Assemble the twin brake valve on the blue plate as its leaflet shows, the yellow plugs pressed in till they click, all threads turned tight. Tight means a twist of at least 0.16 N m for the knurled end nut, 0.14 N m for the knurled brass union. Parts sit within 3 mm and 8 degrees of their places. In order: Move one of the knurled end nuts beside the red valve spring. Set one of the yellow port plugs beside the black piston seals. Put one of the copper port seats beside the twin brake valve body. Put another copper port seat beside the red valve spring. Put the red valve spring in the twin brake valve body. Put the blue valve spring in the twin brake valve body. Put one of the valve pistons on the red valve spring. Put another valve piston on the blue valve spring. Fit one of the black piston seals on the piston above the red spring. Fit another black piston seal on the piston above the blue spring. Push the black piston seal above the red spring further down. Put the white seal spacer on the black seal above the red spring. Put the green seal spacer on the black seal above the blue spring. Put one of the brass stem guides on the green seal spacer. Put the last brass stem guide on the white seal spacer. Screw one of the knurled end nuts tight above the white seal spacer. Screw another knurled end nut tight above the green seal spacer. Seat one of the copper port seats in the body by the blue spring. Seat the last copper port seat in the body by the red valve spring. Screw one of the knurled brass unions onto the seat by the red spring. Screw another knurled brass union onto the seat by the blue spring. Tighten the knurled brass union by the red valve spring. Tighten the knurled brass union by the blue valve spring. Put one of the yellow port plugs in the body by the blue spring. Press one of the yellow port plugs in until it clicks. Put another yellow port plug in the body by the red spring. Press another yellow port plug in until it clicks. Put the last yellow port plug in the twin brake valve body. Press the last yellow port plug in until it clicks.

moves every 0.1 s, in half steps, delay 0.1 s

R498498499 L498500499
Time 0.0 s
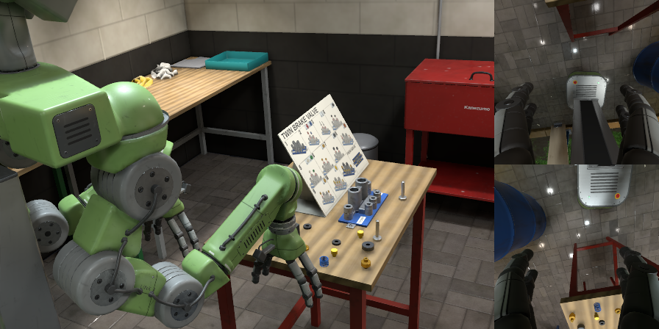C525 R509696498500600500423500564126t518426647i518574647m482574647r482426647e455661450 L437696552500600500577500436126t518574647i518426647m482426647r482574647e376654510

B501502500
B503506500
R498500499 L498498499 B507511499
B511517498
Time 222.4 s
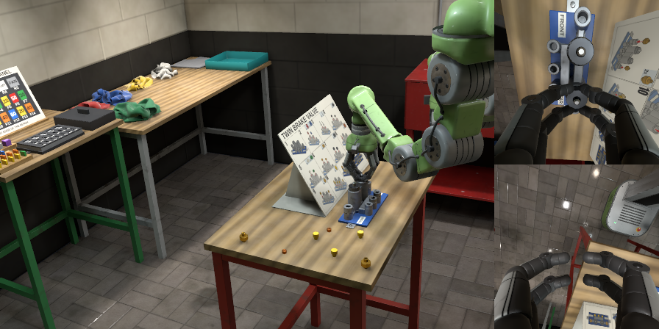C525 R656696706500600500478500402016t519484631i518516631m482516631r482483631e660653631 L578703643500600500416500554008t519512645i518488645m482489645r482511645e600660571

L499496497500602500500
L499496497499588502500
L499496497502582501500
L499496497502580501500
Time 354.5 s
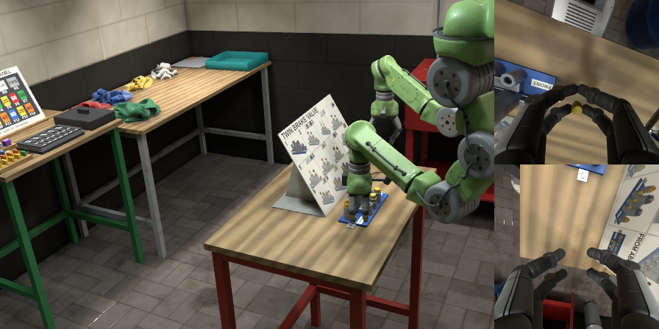C525 R607696696500600500403500525032t518476646i518524646m482524647r482476646e648658637 L568712596499600499479499402000t518508644i518494643m482486646r482515646e611669534

L558476587
L553484578t500499500i500501500m500508497r500492497
L546492567t500495498i500507497m500513495r500487495
L529504544
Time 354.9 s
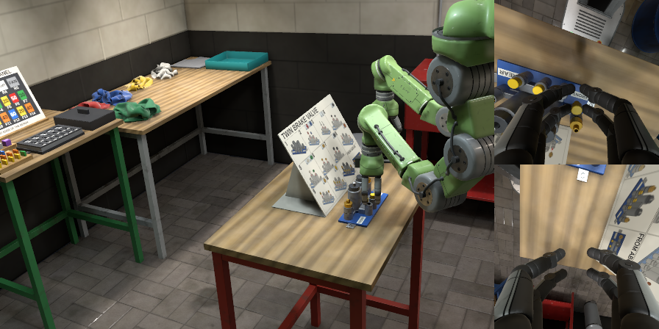C525 R607696696500600500403500525032t518476646i518524646m482524647r482476646e648658637 L580708614499600499479499402003t518510645i518491644m482486646r482516646e607668544

L514512520i500504498
L505510504
Lt500504502i500494503m500503499r500497499
hold
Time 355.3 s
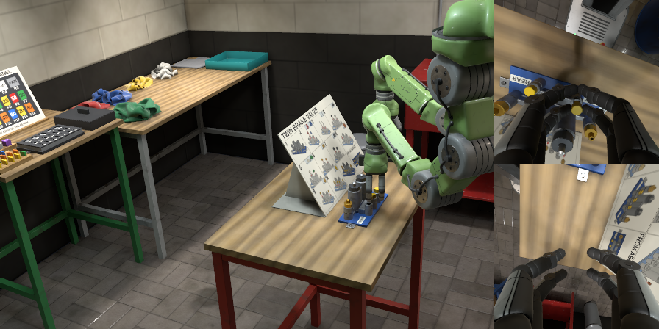C525 R607696697500600500403500525032t518476646i518524646m482524647r482476646e648658637 L583709619500600500479500402000t518508644i518494642m482486646r482515646e606669549

L501500498t500502500i500497501m500506498r500494498
L501500498t500497498i500505498m500511496r500489496
Lt500495498i500507497m500513495r500487496
hold
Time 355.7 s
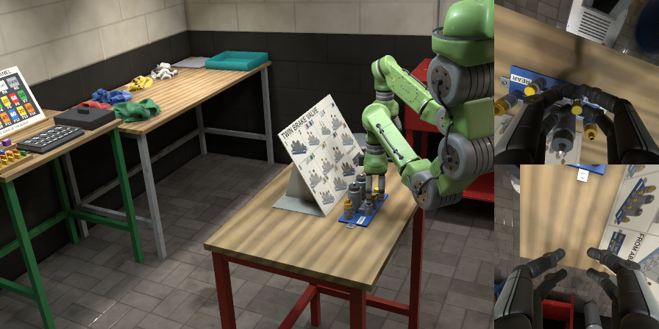C525 R607696696500600500403500525032t518476646i518524646m482524647r482476646e648658637 L583710619500600500479500402001t518509644i518493643m482486646r482515646e606669549

Lm500512495
Lt500501500i500498500m500508497r500492497
Lt500504502i500494502m500503499r500497499
L501500498t500503501i500496501m500506498r500495498
L499508497t500498499i500503499m500511496r500489496
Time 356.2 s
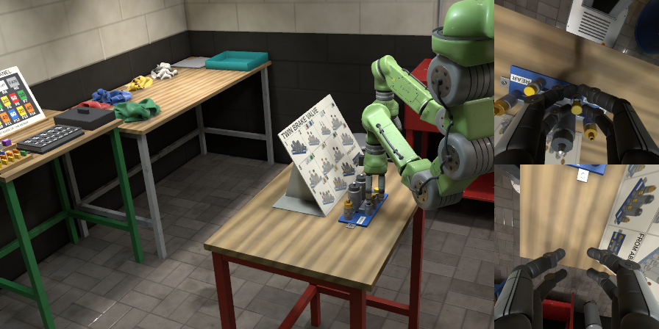C525 R607696696500600500403500525032t518476646i518524646m482524647r482476646e648658637 L583710619500600500479500402001t518509644i518492643m482486646r482516646e607669549

L498518499t500496498i500507498m500513495r500487495
L498518499i500506498
L499512497m500512495r500488495
L501506498500496500500t500501500i500498500m500508497r500492497
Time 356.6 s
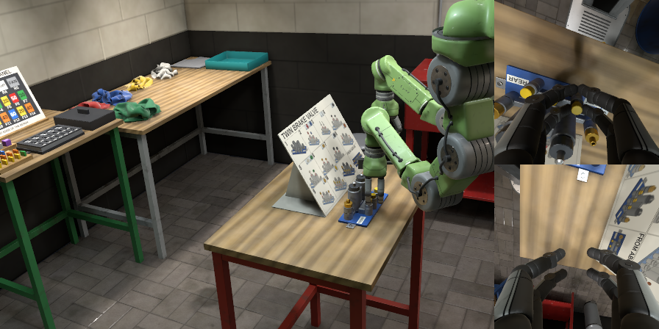C525 R607696696500600500403500525032t518476646i518524646m482524647r482476646e648658637 L583713619500600500479500402000t518508644i518495643m482486646r482515646e606670548

L503500499500494500500t500506502i500492502m500501499r500498499
Lt500510503i500488504m500496501r500503501
Li500489503m500495500
Lm500495501r500503501
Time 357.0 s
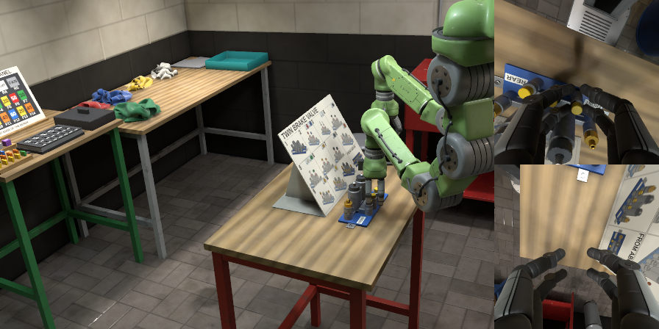C525 R607696696500600500403500525032t518476646i518524646m482524647r482476646e648658637 L583713619500600500482500402010t518514646i518488645m482485646r482517646e606670548

Lm500498500
Lr500501500
L501490496
L501480496
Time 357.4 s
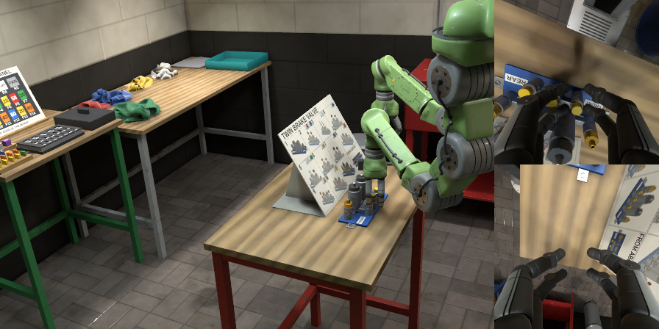C525 R607696697500600500403500525032t518476646i518524646m482524647r482476646e648658637 L583713619500600500481500402021t518518647i518481646m482481647r482519647e606670548

L501476496
L501480498
L501488498
hold
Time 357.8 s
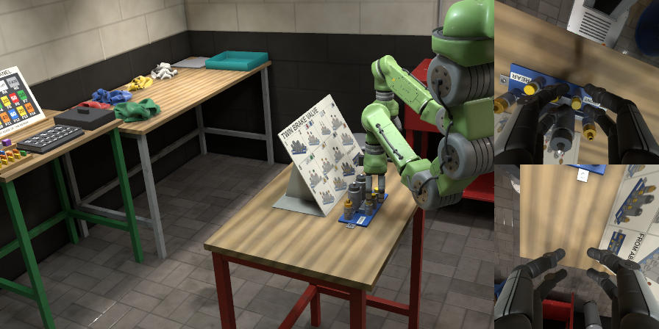C525 R607696696500600500403500525032t518476646i518524646m482524647r482476646e648658637 L583709619500600500481500402021t518518647i518481646m482481646r482519647e606669549

hold
Lt500497500i500502500m500502500r500496500
Lt500495500i500504500m500505500r500494500
Lt500495500i500504500
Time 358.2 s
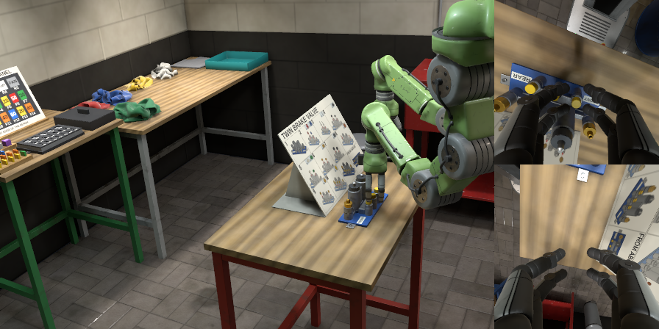C525 R607696697500600500403500525032t518476646i518524646m482524647r482476646e648658637 L583709619500600500481500402019t518517647i518482646m482482646r482517647e606669549

Lt500495500i500504500m500505500r500494500
Lt500495500i500504500m500505500r500494500
Lt500495500i500504500m500505500r500494500
Lt500495500i500505500m500505500r500494500
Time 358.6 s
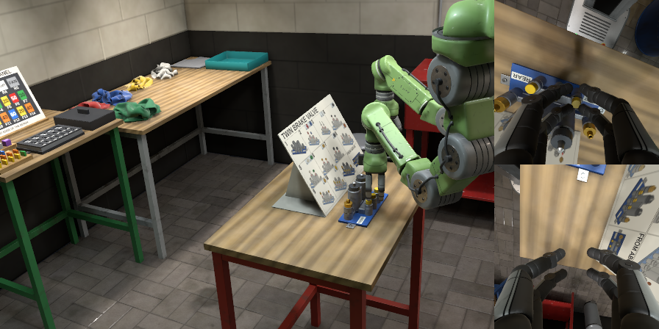C525 R607696696500600500403500525032t518476646i518524646m482524647r482476646e648658637 L583709619500600500481500402007t518510647i518487646m482488647r482510647e606669549

Lt500495500i500505500m500505500r500495500
L501500496i500505500m500505500
L501506496i500505500r500498499
L501514498t500495498i500506498m500507497r500492497
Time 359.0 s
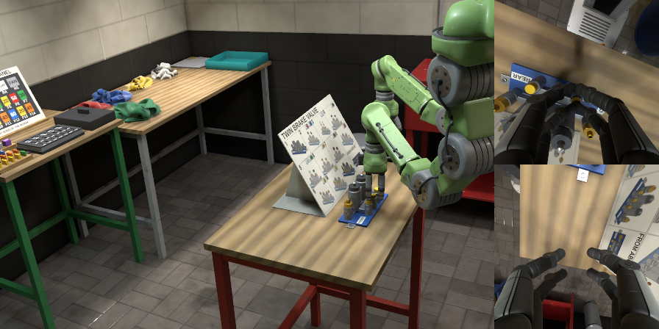C525 R607696697500600500403500525032t518476646i518524646m482524647r482476646e648658637 L583709619500600500481500402000t518505647i518492647m482493647r482506648e606669549

L501518498t500484492i500520489m500521489r500478488
L501524496t500489495i500514493m500514493r500484493
L501530496t500496498i500504498m500505498r500494498
L499532496t500497498m500504498r500495498
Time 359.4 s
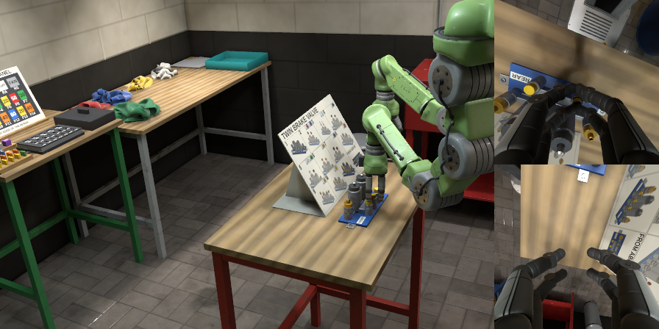C525 R607695696500600500403500525032t518476646i518524646m482524647r482476646e648658637 L583710619499600501482501402000t518504647i518493647m482495646r482505646e606669549

L499534496t500498498i500504498m500503499r500495499
L499532496497500497500i500504498m500503500
Lm500502500r500495500
hold
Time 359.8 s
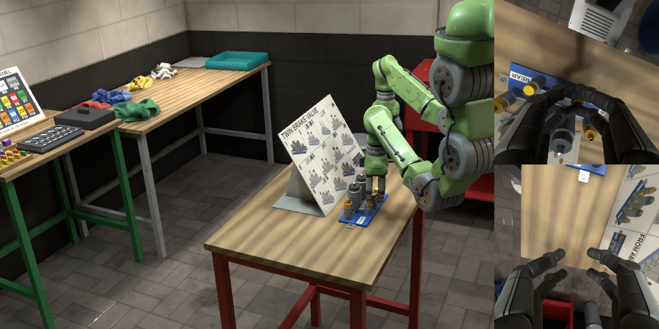C525 R607695696500600500403500525032t518476646i518524646m482524647r482476646e648659637 L583711619498600502482501402000t518505646i518492646m482495644r482506644e607670548

L499526496m500501501r500496501
L499508496t500505501i500496500m500493503r500505503
L499484496t500520501i500482501m500479504r500520504
L501450498t500526500i500474500m500470502r500531502
L501418498t500523499i500477500m500475500r500526500
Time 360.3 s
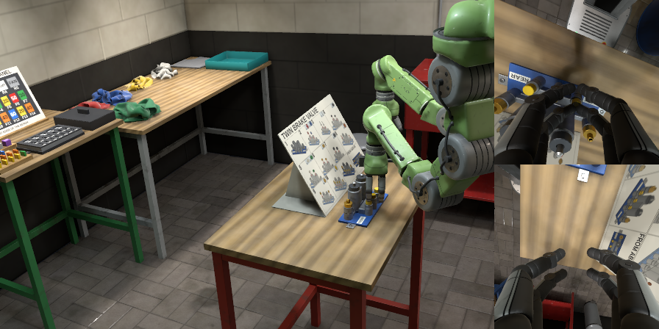C525 R607696696500600500403500525032t518476646i518524646m482524647r482476646e648659637 L583710619499600500482500402010t518512647i518487647m482487646r482511646e607669549

L503416497m500486499
L504430495t500505500i500495500m500495500r500505500
L501452496m500499500
L501470498m500501500
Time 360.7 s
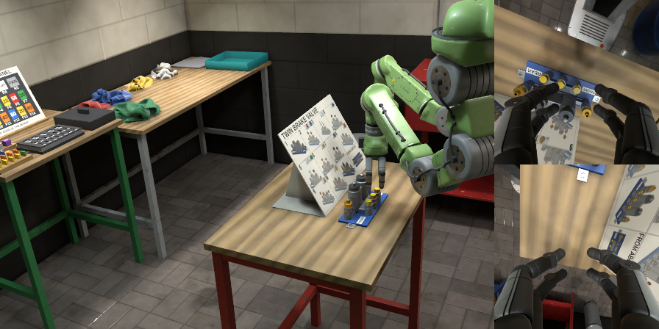C525 R607695696500600500403500525032t518476646i518524646m482524647r482476646e648658637 L583693619500600500482500402054t518535646i518465647m482464646r482536646e606659551

Lr500499500
L501496498
hold
L501500496t500499500i500501500m500501500r500499500
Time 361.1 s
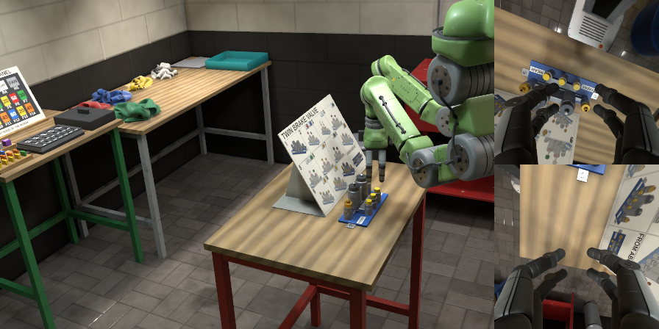C525 R607696697500600500403500525032t518476646i518524646m482524647r482476646e648658637 L583690619500600500482500402055t518535647i518465647m482464647r482536647e606655551

hold
Lm500501500r500499500
hold
hold
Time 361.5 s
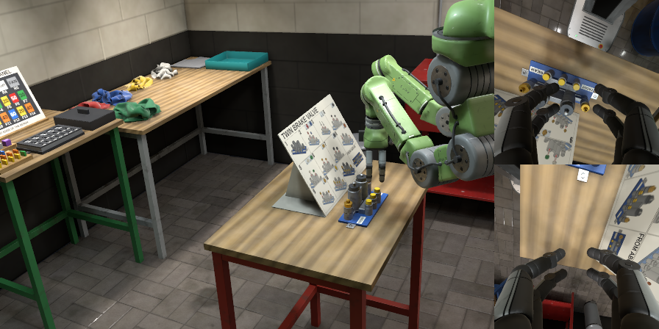C525 R607696696500600500403500525032t518476646i518524646m482524647r482476646e648658637 L583690619500600500482500402053t518534647i518466647m482465647r482535647e606655551

hold
hold
hold
hold
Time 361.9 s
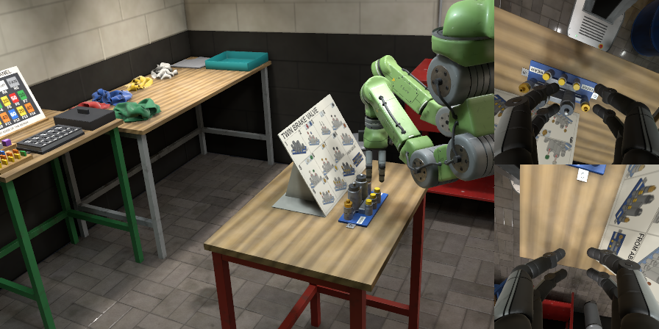C525 R607696697500600500403500525032t518476646i518524646m482524647r482476646e648658637 L583690619500600500482500402053t518534647i518466647m482465647r482535647e606655551

hold
hold
hold
hold
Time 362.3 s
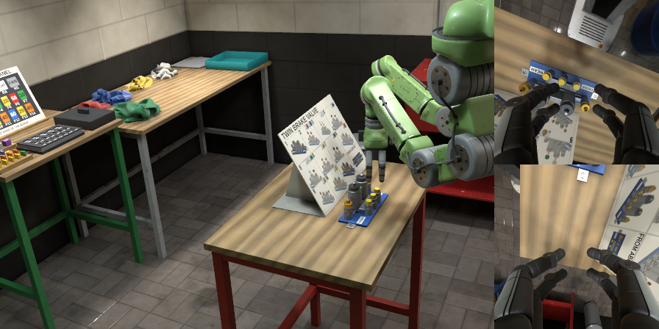C525 R607696696500600500403500525032t518476646i518524646m482524647r482476646e648658637 L583690619500600500482500402053t518534647i518466647m482465647r482535647e606655551

done
